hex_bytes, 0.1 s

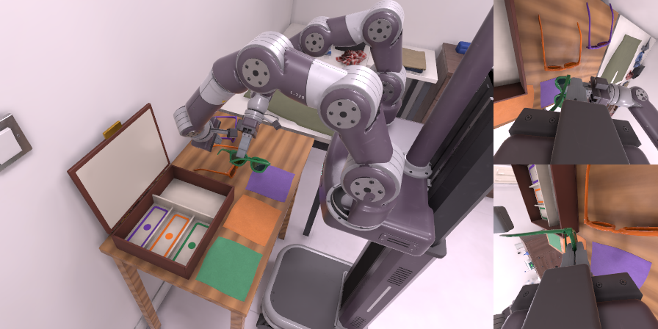R 17 701 755, -28 67 -69, 14 74 66, 6. L -64 619 732, 24 76 60, 28 -65 71, 0. Base. Camera 813, 4 70 71, 100 -5 0

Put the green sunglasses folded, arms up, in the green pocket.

800800800800800800F447C47B882B800800800FFF800800800
